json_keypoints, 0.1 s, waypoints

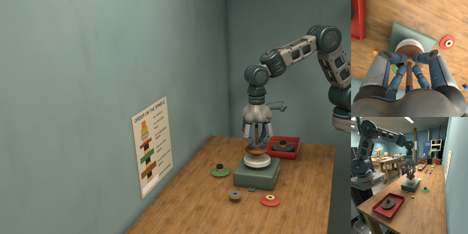R 512 171 154, 0 0 -100, 41 91 0, 26, tips 0 -21 157, 22 0 157, 0 23 157, -23 0 157. Base. Camera 217 1485 724, 41 -86 -32, -91 -41 -8
{"arm": {"points": [512.0, 170.5, 273.6, 503.1, 149.8, 153.6, 521.8, 191.3, 153.7], "thumb": [0.0, -21.4, 156.6], "index": [21.7, 0.0, 156.5], "middle": [0.0, 23.2, 156.7], "ring": [-22.9, 0.0, 156.8]}, "base": [0.0, 0.0, 0.000]}

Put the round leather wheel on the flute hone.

{"arm": {"points": [511.6, 171.0, 274.3, 503.3, 149.8, 154.3, 522.1, 191.6, 154.4], "thumb": [0.0, -23.0, 156.6], "index": [23.3, 0.0, 156.4], "middle": [0.0, 24.7, 156.6], "ring": [-24.4, 0.0, 156.7]}, "base": [0.6, 0.0, 0.000]}
